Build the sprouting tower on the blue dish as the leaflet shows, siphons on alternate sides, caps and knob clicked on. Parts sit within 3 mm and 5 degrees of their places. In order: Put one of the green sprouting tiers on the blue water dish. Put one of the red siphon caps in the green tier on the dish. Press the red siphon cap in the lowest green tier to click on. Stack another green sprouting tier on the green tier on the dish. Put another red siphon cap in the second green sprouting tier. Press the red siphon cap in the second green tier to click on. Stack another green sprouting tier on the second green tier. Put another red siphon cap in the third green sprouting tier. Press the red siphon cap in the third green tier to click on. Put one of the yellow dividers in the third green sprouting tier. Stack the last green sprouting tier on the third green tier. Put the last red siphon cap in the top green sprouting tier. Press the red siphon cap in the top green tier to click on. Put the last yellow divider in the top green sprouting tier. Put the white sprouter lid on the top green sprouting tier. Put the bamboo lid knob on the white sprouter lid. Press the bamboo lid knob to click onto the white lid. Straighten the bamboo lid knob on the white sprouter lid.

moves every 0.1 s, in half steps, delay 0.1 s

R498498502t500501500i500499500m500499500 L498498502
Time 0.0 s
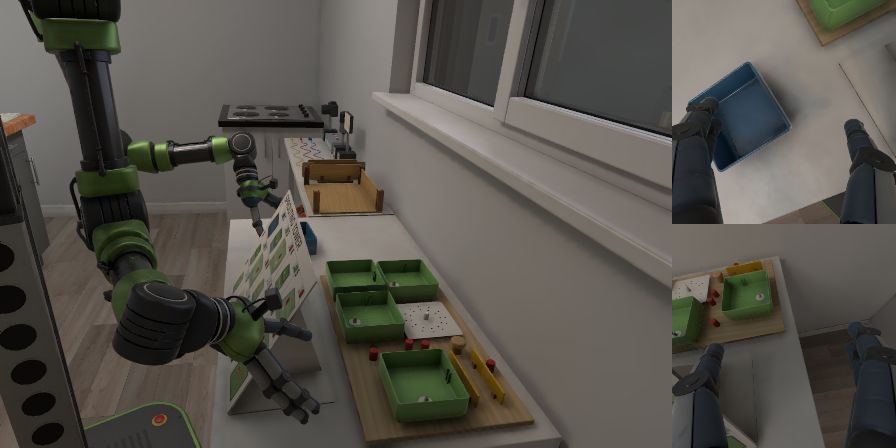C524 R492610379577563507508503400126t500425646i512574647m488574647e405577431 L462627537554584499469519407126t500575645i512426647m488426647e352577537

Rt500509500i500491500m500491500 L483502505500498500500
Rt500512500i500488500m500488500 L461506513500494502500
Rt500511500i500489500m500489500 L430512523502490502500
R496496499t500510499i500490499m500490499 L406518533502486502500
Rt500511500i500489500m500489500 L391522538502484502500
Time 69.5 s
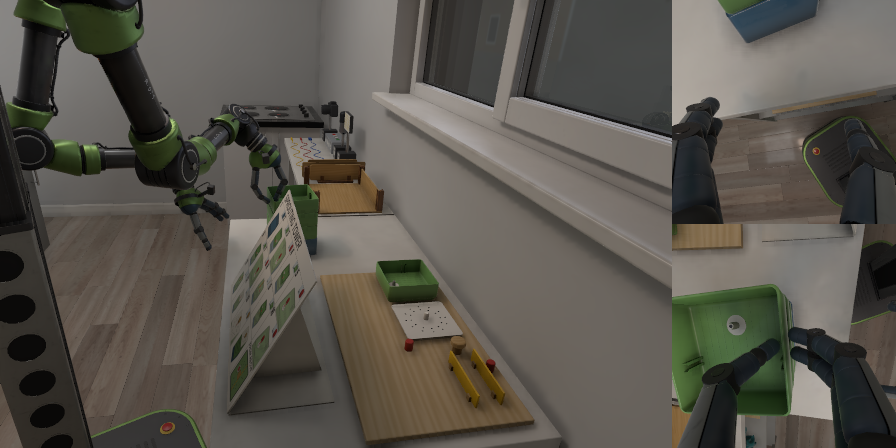C524 R457611551518595476405510470012t500485645i512515646m488515646e414565474 L415637547552584513494519402126t500575645i512426647m488426647e319568507

Rm500501501
R498494498
R498474498t500499500
R500452498502500500500
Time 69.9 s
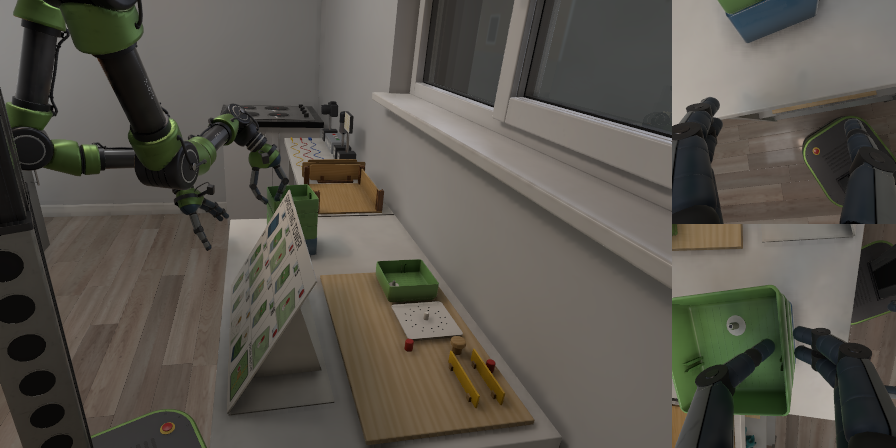C524 R456611551518595476405510470019t500482645i512518647m488518647e414565474 L415637547553584513494519402126t500575645i512426647m488426647e319568507

R503438494509502498500
R508438489520506494500t500497501i500503500m500503500
R523446478530512489500
R539454465539516489500i500502500
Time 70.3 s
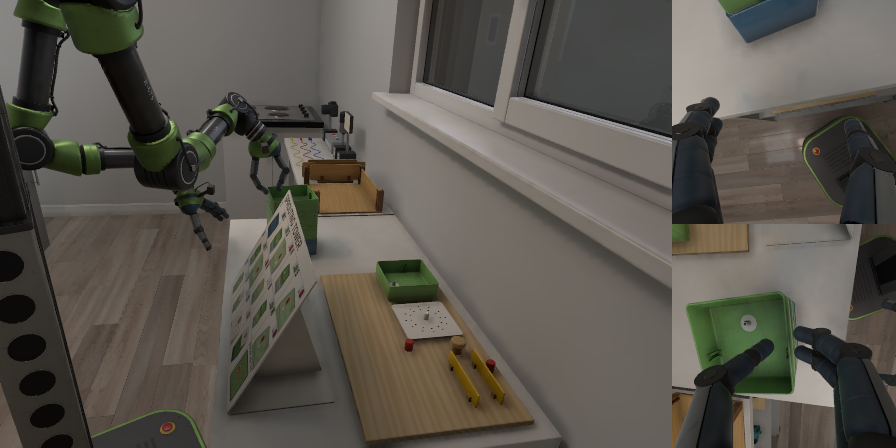C524 R457602551519596481405513472022t500480645i512519647m488519647e414566473 L415637547553584513494519402126t500575645i512426647m488426647e319568507

R565464449543518488500t500499500
R585472437545520490500
R603482428544520492500
R615490422542520496500
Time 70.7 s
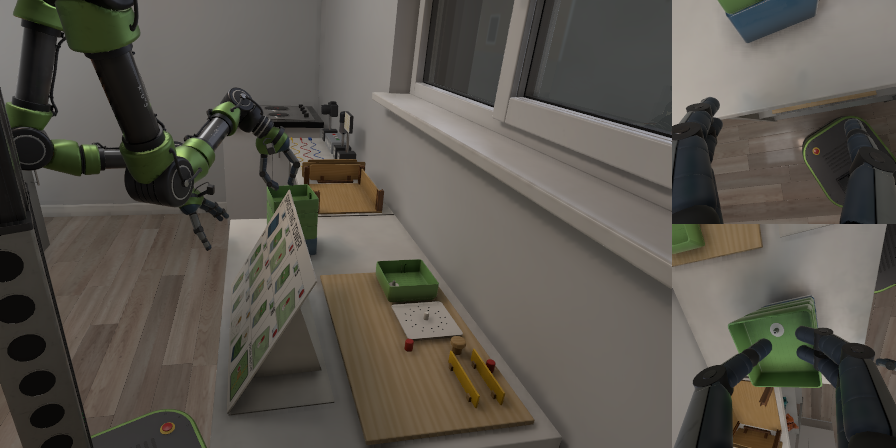C524 R468596544524597502404524486025t500478646i512520647m488521647e414570462 L415637547553584513494519402126t500575645i512426647m488426647e319568507

R621500419535520497500
R624506418531520500500
R624514418524520503500
R622520417519520506500
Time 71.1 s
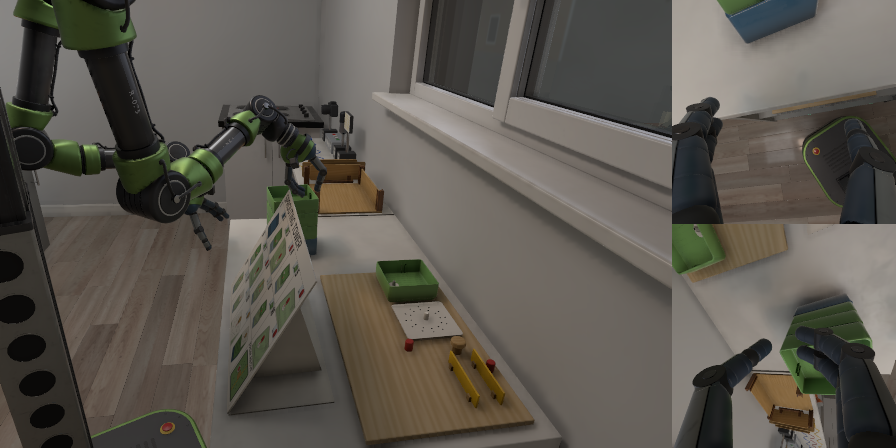C524 R487596532526595518403526501025t500478646i512520647m488521647e415572451 L415637547553584513494519402126t500575645i512426647m488426647e319568507

R622526417515520509500
R618532416508518512500
R616536414502518513500
R612540411495518515500
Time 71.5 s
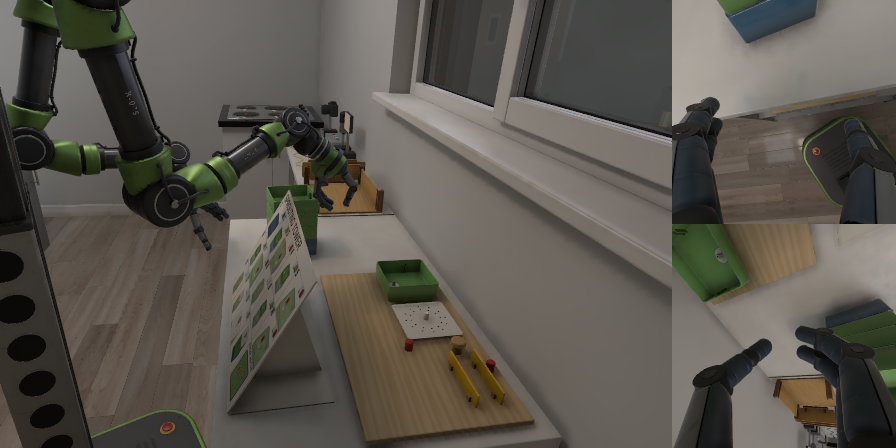C524 R506601519522595523403520513025t500478646i512520647m488521647e418572448 L415637547552584513494519402126t500575645i512426647m488426647e319568507

R607544406491518517500
R602546403484518519500
R596548400480518521500
R589550397474518521500
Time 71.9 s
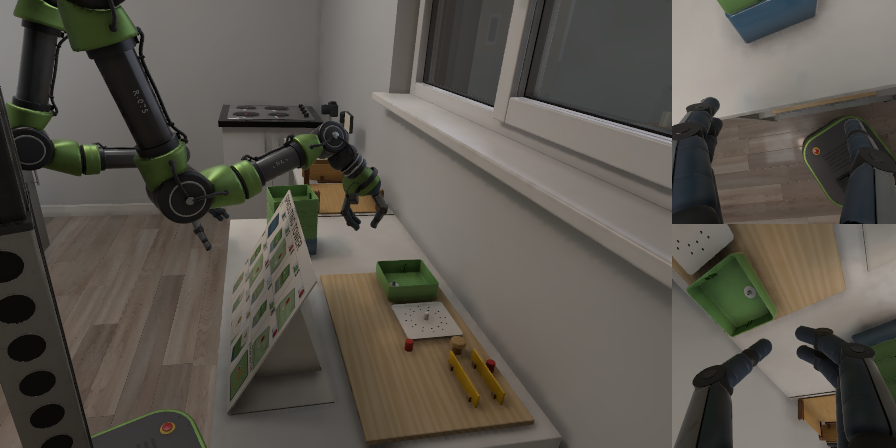C524 R524608504515598516403511522025t500478646i512520647m488521647e427571450 L415637547552584513494519402126t500575645i512426647m488426647e319568507

R582550391470518521500
R575550386468518520500
R565550380466518520500
R558548375464516520500
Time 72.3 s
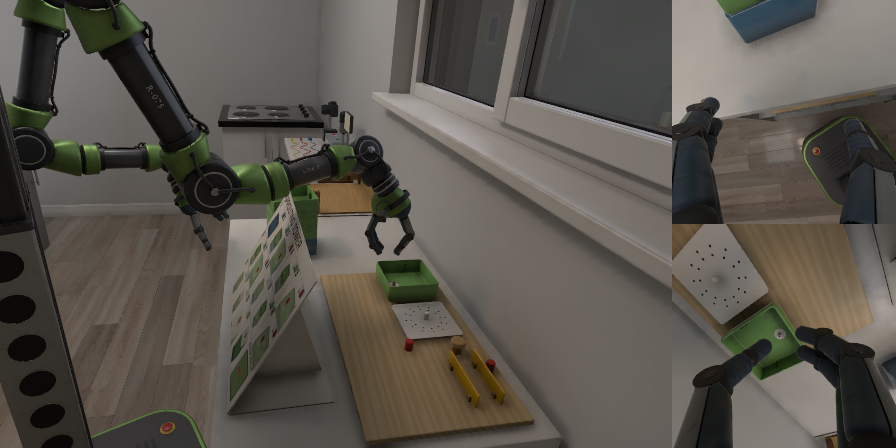C524 R537617487503600499405503530025t500478646i512520647m488521647e440566453 L415637547552584513494519402126t500575645i512426647m488426647e319568507

R551546373462516519500
R543542370462514519500
R537538371462514517500
R528534375464512516500
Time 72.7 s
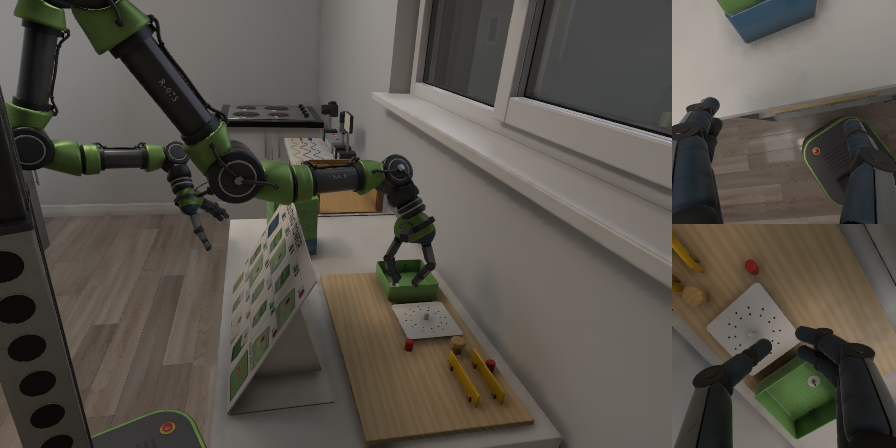C524 R545625466491597480408499538025t500478646i512520647m488521647e452560453 L415637547552584513494519402126t500575645i512426647m488426647e319568507

R520526396470508511500
R513518421476506508500
R505510452
R501504476
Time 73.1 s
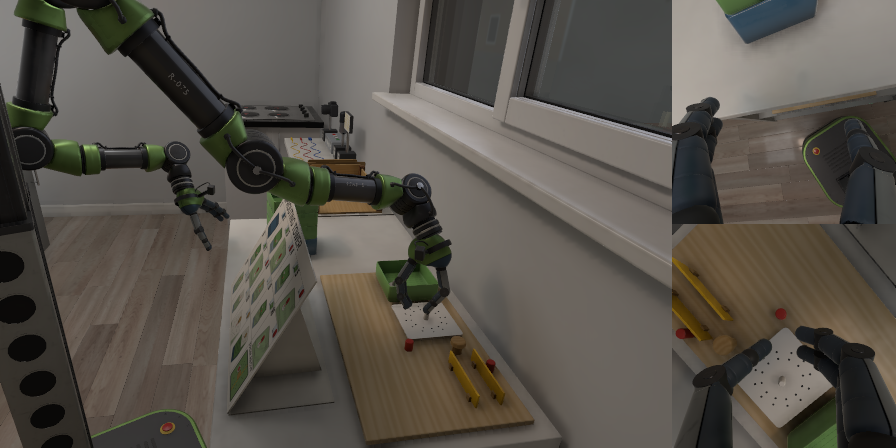C524 R549629450483592465410500543025t500478646i512520647m488521647e462555452 L416637547552584513494519402126t500575645i512426647m488426647e319568507

R498500491
hold
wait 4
R496498501
hold
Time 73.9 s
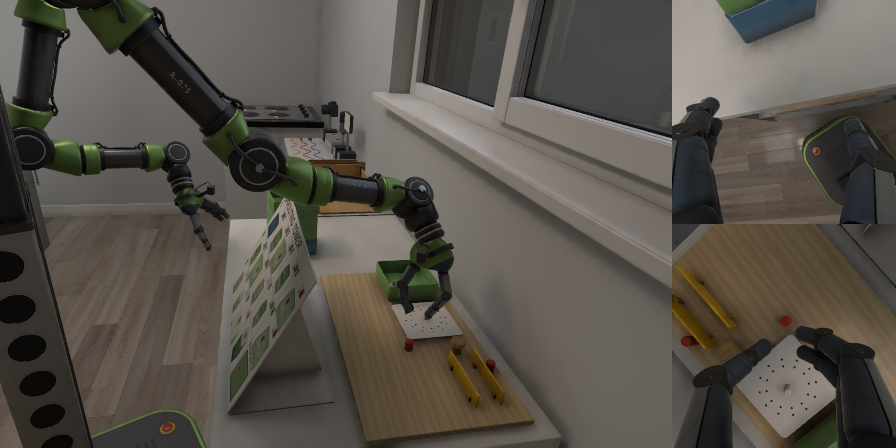C524 R549629448483591463410500543025t500478646i512520647m488521647e463554452 L416637547552584513494519402126t500575645i512426647m488426647e319568507

hold
R498498502
hold
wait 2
R492520488
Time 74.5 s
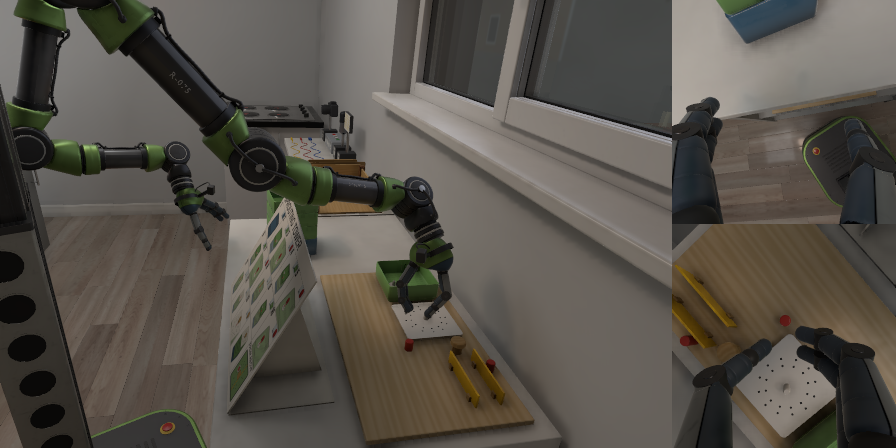C524 R549630448483591463410500543025t500478646i512520647m488521647e463554452 L416637547552584513494519402126t500575645i512426647m488426647e319568507

R486542477500502500500
R482564468
R480572468t500505500i500495500m500495500
R483566470t500506500i500494500m500494500
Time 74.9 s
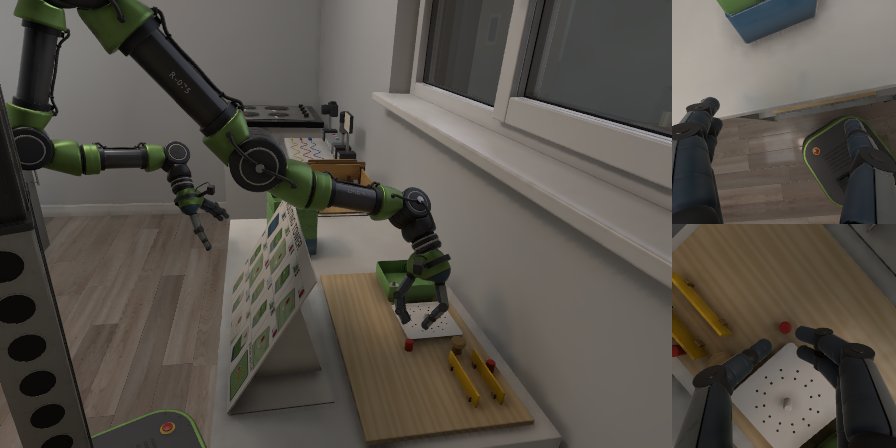C524 R547636445482591463410500544025t500478646i512520647m488521647e463553451 L415637547552584513494519402126t500575645i512426647m488426647e319568507

R486556477
R491536484t500506500i500494500m500494500
Rt500506500i500494500m500494500
Rt500503500i500494500m500494500
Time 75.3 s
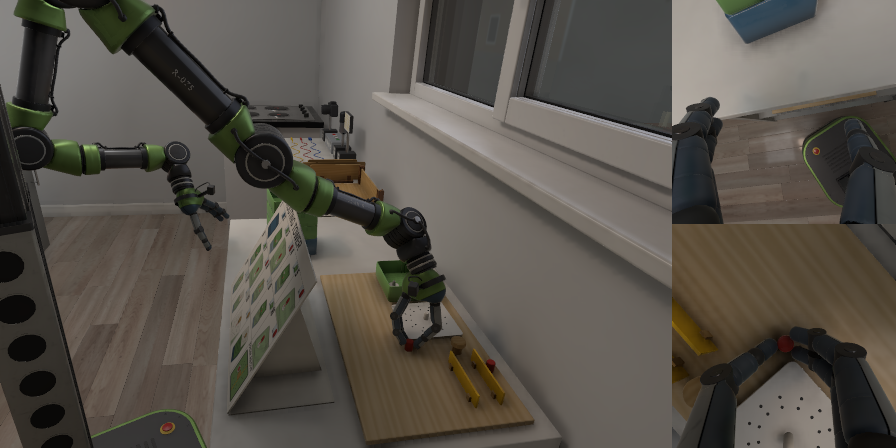C524 R545645441482591463410500544011t500485646i512514647m488514647e466551451 L416637547552584513494519402126t500575645i512426647m488426647e319568507

Rt500503499i500497499m500497499
Rt500508496i500493497m500494497
Rt500513494i500490495m500491496
Rt500514494i500489495m500491496
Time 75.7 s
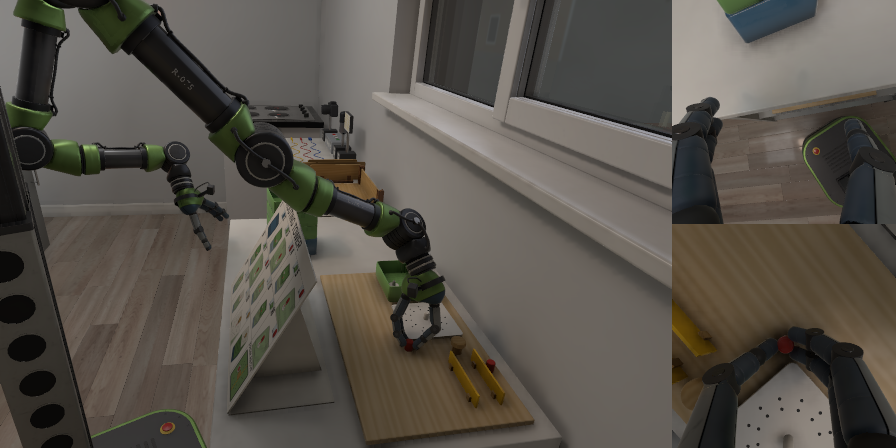C524 R545645441482591463410500544008t500486646i512512647m488512647e467551450 L415637547552584513494519402126t500575645i512426647m488426647e319568507

Rm500491496
R496482499t500512495
R498454500
R497416504500498500500
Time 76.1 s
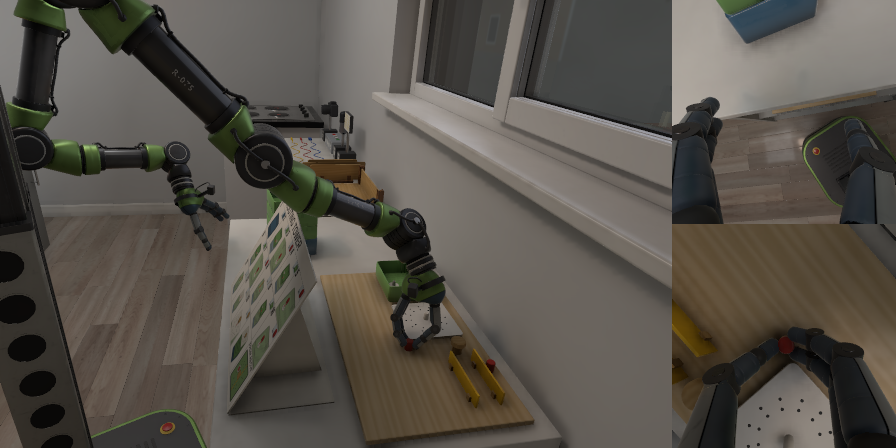C524 R545645441482591463410500544008t500487645i512512647m488512646e466551450 L416637547552584513494519402126t500575645i512426647m488426647e319568507

R495384507502498500500
R491364517504496501500
R489356528504496501500
R484360544504494499500
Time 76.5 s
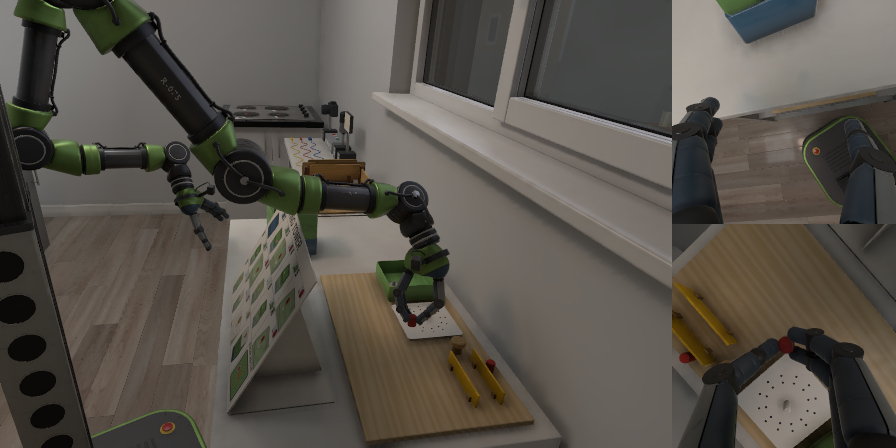C524 R545627443483592464410500543008t500487645i512512647m488512646e457558448 L415637547552584513494519402126t500575645i512426647m488426647e319568507

R478368561506492499500
R472382582509488498500
R465400601513484498500
R456422616515478497500
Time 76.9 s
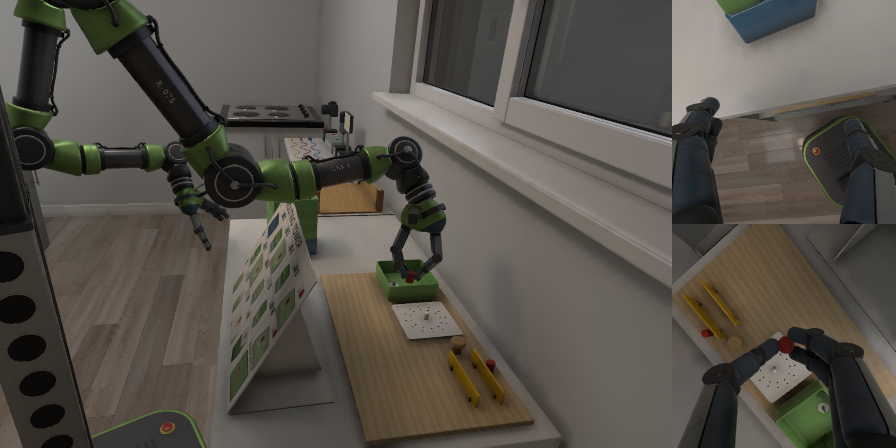C524 R542607452486593467408500538008t500487645i512512647m488512646e452561450 L416637547552584513494519402126t500575645i512426647m488426647e319568507

R448442624517472495500
R441462629520468494500
R435476630520464492500
R431486629518462489500
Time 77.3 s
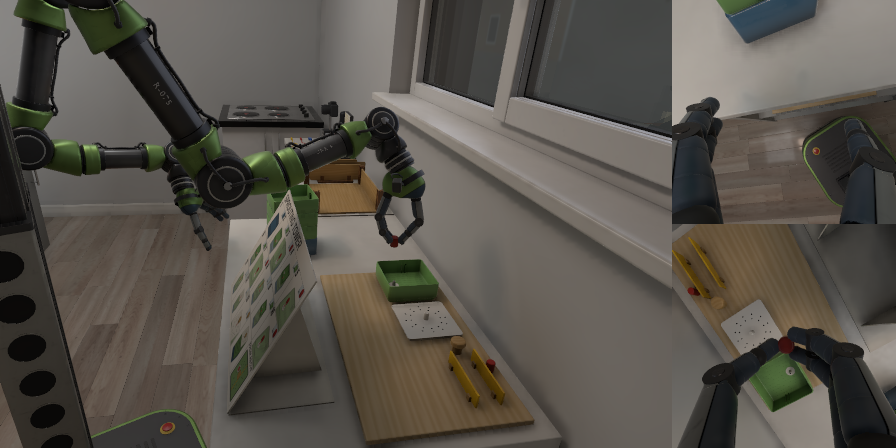C524 R535598472494596474403500524008t500487645i512512647m488512646e446563453 L415637547552584513494519402126t500575645i512426647m488426647e319568507

R427494629516458489500
R421498626512456488500
R417498625508452489500
R412498622504452491500
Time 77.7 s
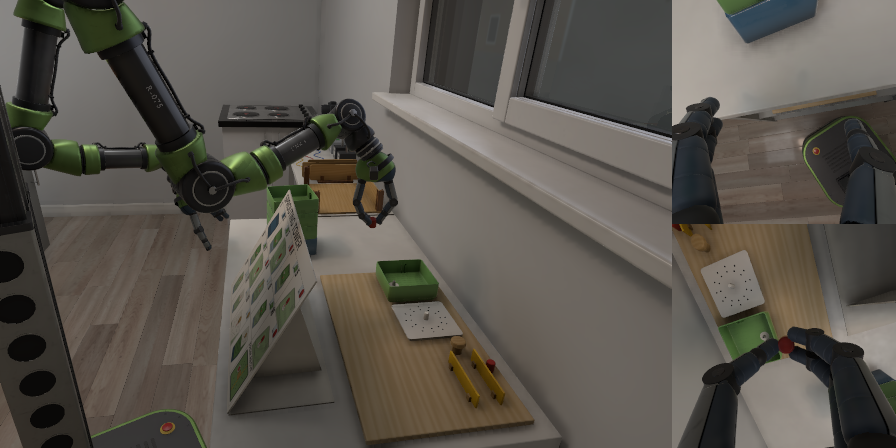C524 R524597493505598482400505501008t500487645i512512647m488512646e437567455 L415637547552584513494519402126t500575645i512426647m488426647e319568507

R408498619500452492500
R405498616495452493500
R401496614491454494500
R398494609486456497500
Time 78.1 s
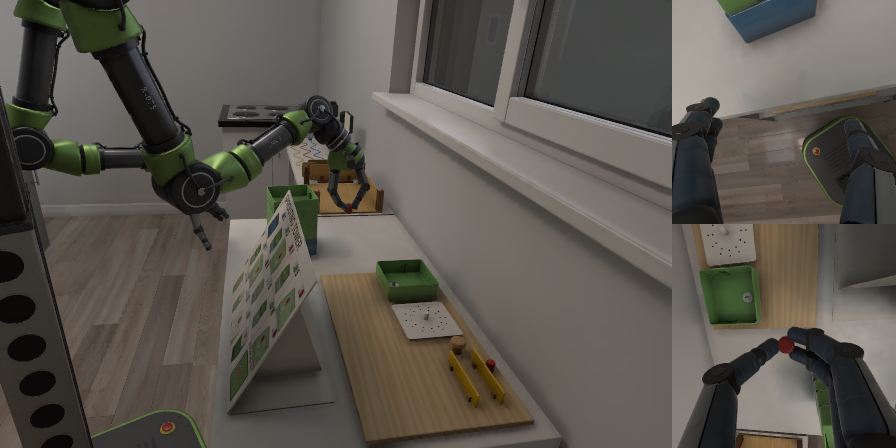C524 R510597512514598484404510475008t500487645i512512647m488512646e428569457 L415637547552584513494519402126t500575645i512426647m488426647e319568507

R396492607484460499500
R395494604484464501500
R391496603485470503500
R391502602487476504500
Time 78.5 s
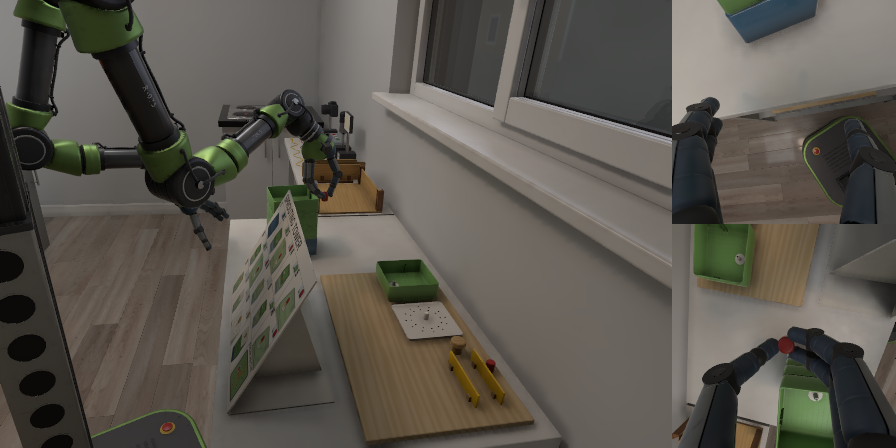C524 R493596530519596479412507453008t500487645i512512647m488512646e424568462 L415637547552584513494519402126t500575645i512426647m488426647e319568507

R394512600489482502500
R408518590491488502500
R427524574
R452520550498496502500
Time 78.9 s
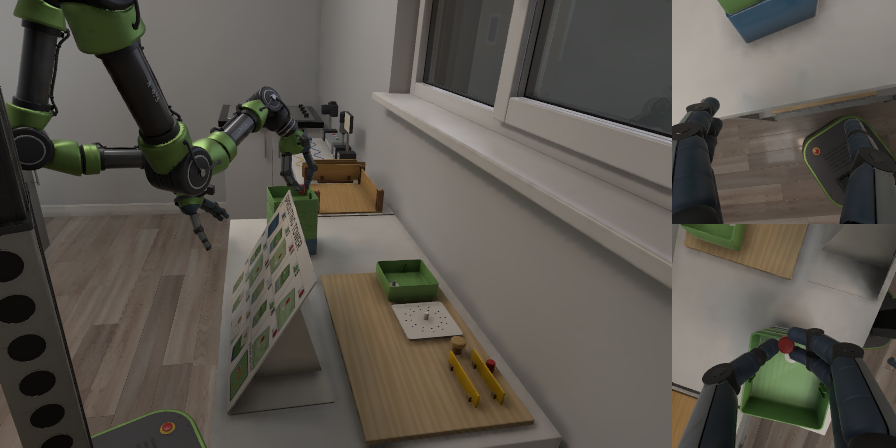C524 R478598545521594474417503444008t500487645i512512647m488512646e421566470 L415637547552584513494519402126t500575645i512426647m488426647e319568507

R473514525
hold
hold
hold
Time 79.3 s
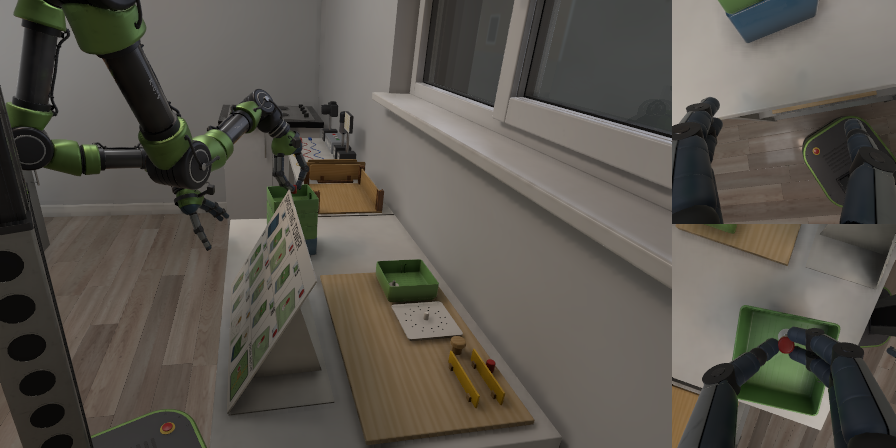C524 R473600550521594474418502443008t500487645i512512647m488512646e420564474 L415637547553584513494519402126t500575645i512426647m488426647e319568507

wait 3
R500498498
hold
R501498496
hold
hold
R502518498496500501500
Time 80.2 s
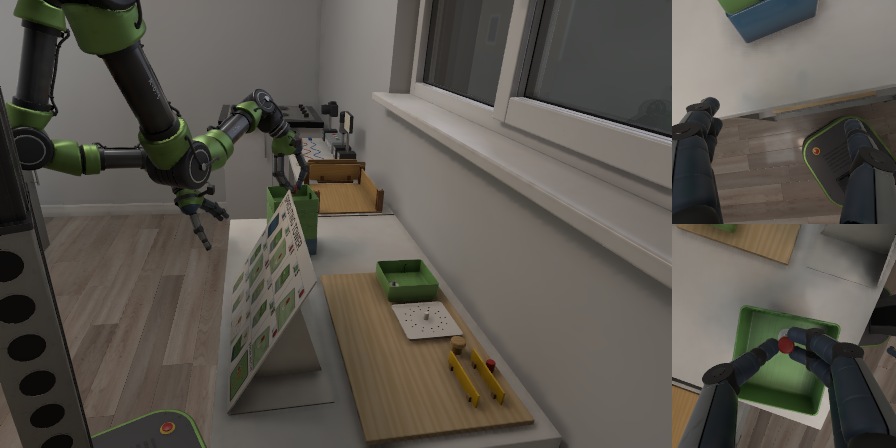C524 R473600550521594474418502443008t500487645i512512647m488512646e420564474 L415637547553584513494519402126t500575645i512426647m488426647e319568507

R502534498490500500500
R504544499
R502542500
R500536498498498500500
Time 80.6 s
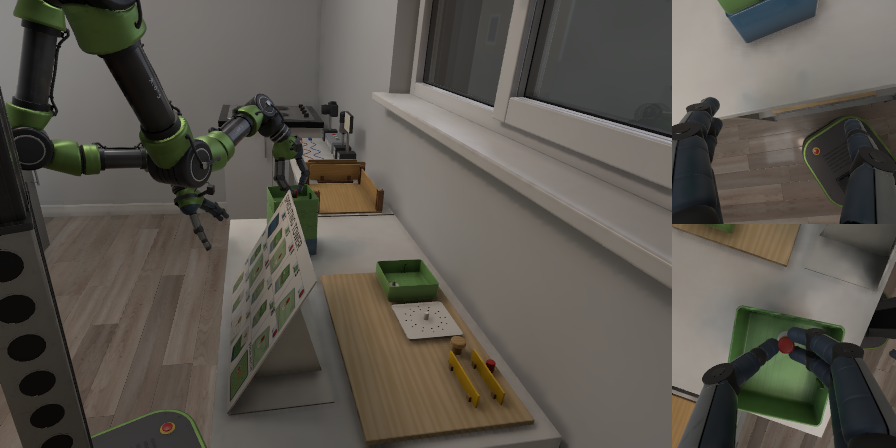C524 R474604550520593470418500443008t500487645i512512647m488512646e420564475 L415637547552584513494519402126t500575645i512426647m488426647e319568507

R498530498
R498526498
R498522498
R498516498
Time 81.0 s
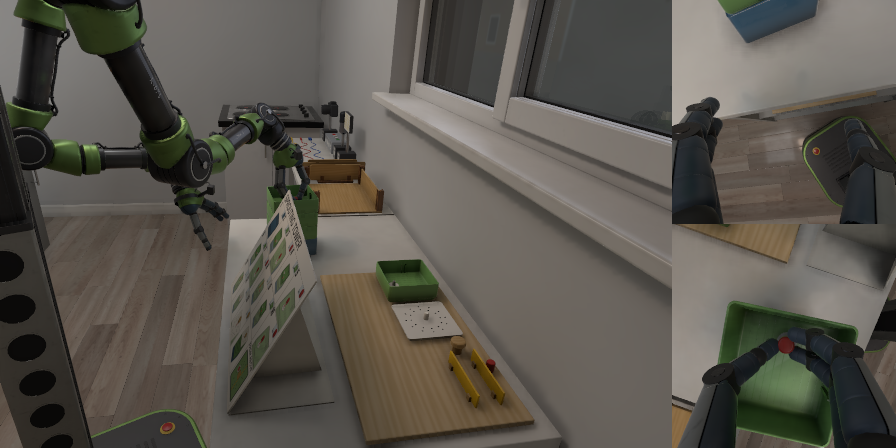C524 R474610550521593469418499443008t500487645i512512647m488512646e420564475 L415637547553584513494519402126t500575645i512426647m488426647e319568507

hold
hold
hold
hold
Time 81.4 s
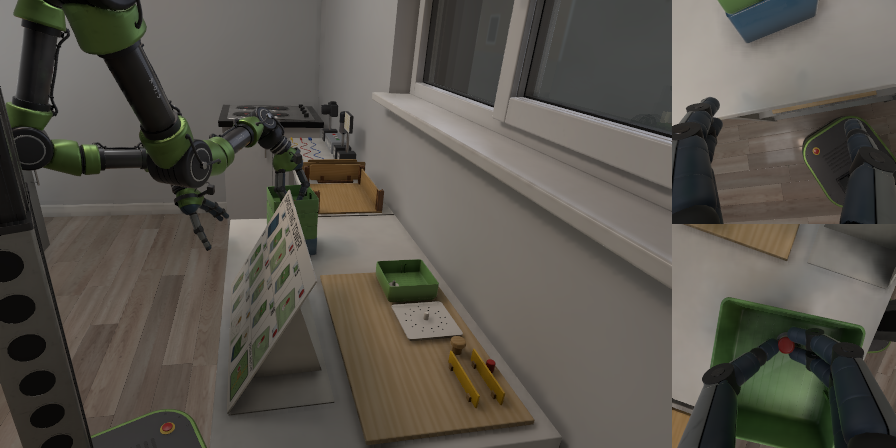C524 R474612550521593470418500443007t500487645i512512647m488512646e420564475 L415637547553584513494519402126t500575645i512426647m488426647e319568507

Rt500506498i500494498m500496499
Rt500501500i500499500m500499500
Rt500498500i500501500m500502500
Rt500497500i500503500m500503500
Rt500497500i500504500m500504500
Rt500494500i500506500m500506500
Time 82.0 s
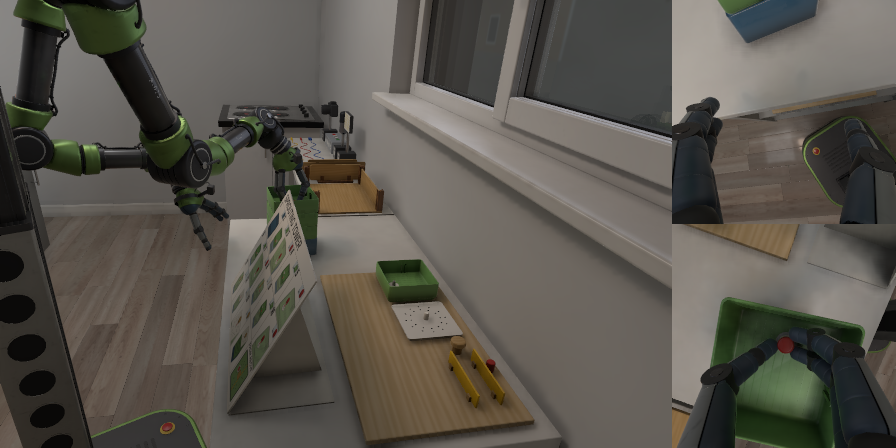C524 R474612550521593470418500443012t500485646i512514647m488514647e420564475 L415637547553584513494519402126t500575645i512426647m488426647e319568507

Rt500496500
hold
Rt500499500
hold
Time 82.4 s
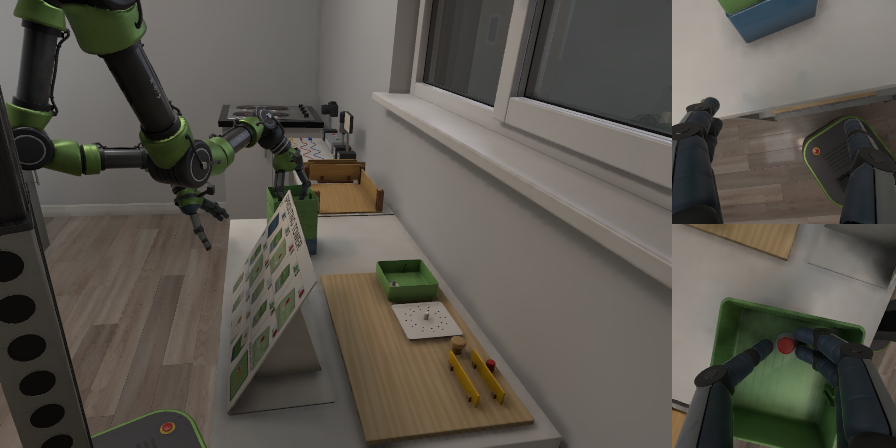C524 R474612550521593470418500443022t500480646i512520647m488519647e420564475 L415637547553584513494519402126t500575645i512426647m488426647e319568507

R498488498
R498468498
R502454502506500503500
R506454511511500506500
R511472518516500511500
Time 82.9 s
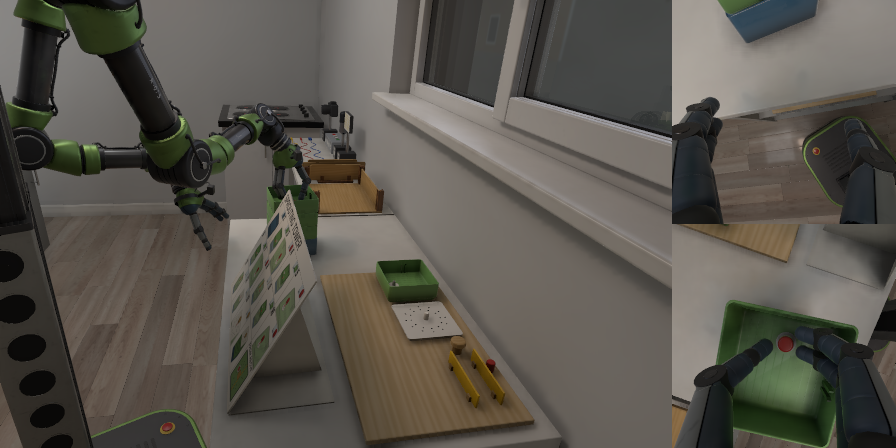C524 R474609550521593470418500443023t500480646i512520647m488520647e420564475 L415637547552584513494519402126t500575645i512426647m488426647e319568507

R512494521518500512500
R511512516514500511500
R504520509509500506500
R500522500
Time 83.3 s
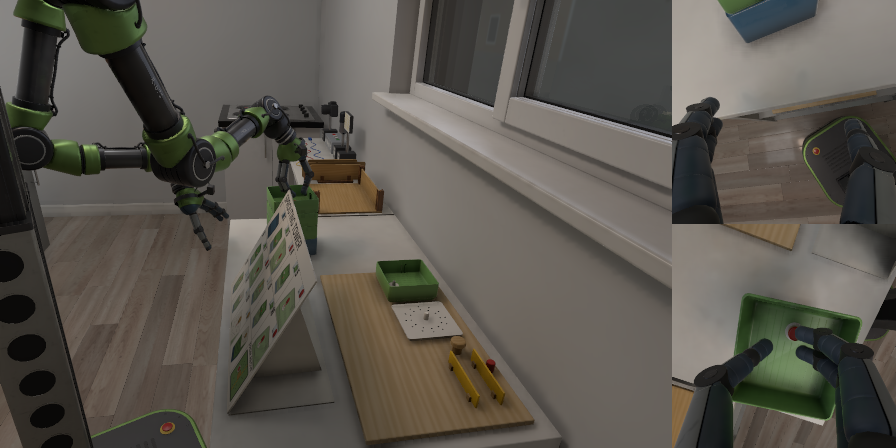C524 R475606554515596478418500443023t500479646i512520647m488520647e422563475 L415637547553584513494519402126t500575645i512426647m488426647e319568507

R495520493
R494518489
R492520486
R494522489
